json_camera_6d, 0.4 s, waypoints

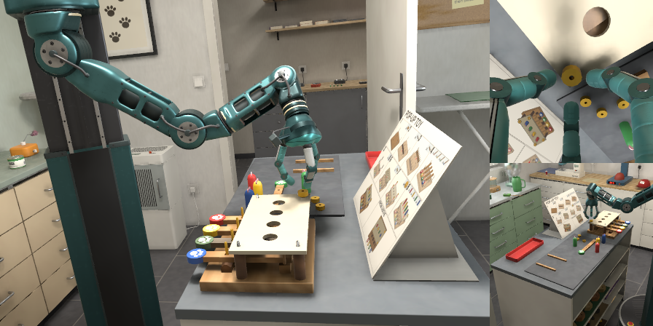R 141 40 983, 10 96 28, -27 -24 93, 37, tips 0 -27 152, 23 13 152, -23 13 152. Base. Camera 466, -10 -96 -28
{"arm": {"position": [0.141, 0.040, 0.983], "rotation": [-0.958, 0.165, -0.233, -0.268, -0.243, 0.932], "gripper": 0.037, "thumb": [0.000, -0.027, 0.152], "index": [0.023, 0.013, 0.152], "middle": [-0.023, 0.013, 0.152]}, "base": [0.000, 0.000, 0.000]}

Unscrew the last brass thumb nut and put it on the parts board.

{"arm": {"position": [0.142, 0.065, 0.991], "rotation": [-0.958, 0.165, -0.233, -0.269, -0.243, 0.932], "gripper": 0.037, "thumb": [0.000, -0.026, 0.152], "index": [0.023, 0.013, 0.152], "middle": [-0.023, 0.013, 0.152]}, "base": [0.000, 0.000, 0.000]}
